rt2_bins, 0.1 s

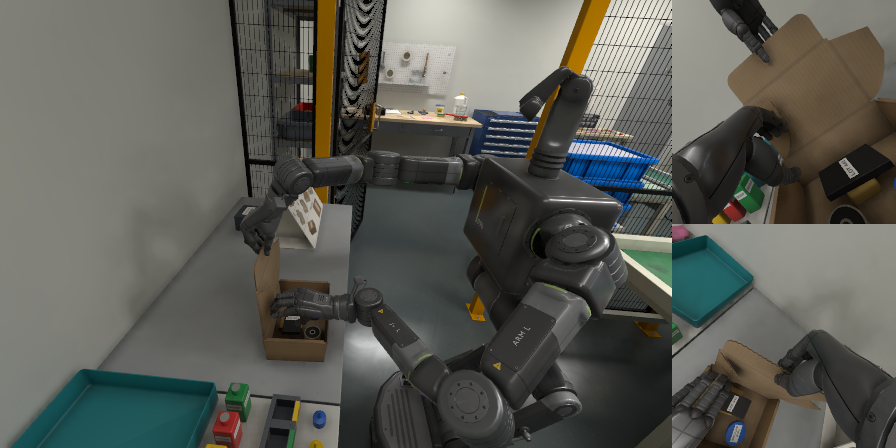R 648 42 1073, -11 1 -99, 99 0 -11, 0, tips 14 37 125, 21 49 125, 4 50 124, -12 50 122, -27 50 109. L 576 102 920, 67 -6 -74, -74 7 -67, 60, tips 15 -9 125, 21 -85 126, 4 -84 125, -13 -85 121, -27 -84 111. Base. Camera 467 670 1523, 0 -87 -49, -100 -2 5

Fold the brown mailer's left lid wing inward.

0 128 128 128 128 128 128 254 128 128 128 128 128 128 128 128 128 128 128 128 128 128 128 118 131 131 128 131 128 92 128 128 128 128 128 128 128 128 128 128 128 128 128 128 128 128 128 128
